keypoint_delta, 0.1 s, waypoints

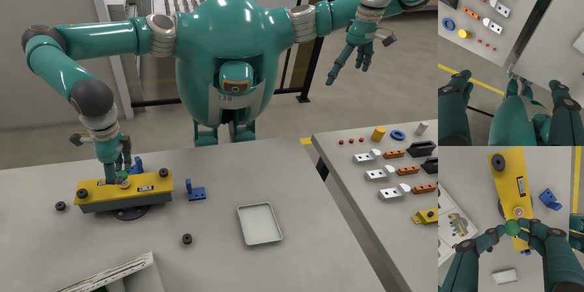R -235 538 440, -2 100 5, 1 -5 100, 18, tips 0 -17 144, 12 18 146, -12 18 146. L 369 396 703, 0 100 -1, -81 -1 -59, 126, tips 0 75 145, 12 -74 147, -12 -74 147. Base. Camera 1548, 1 70 71, 100 -2 0

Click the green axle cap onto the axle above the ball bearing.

R495500510500499518494500488t500523488i500481492m500481492 L499500500
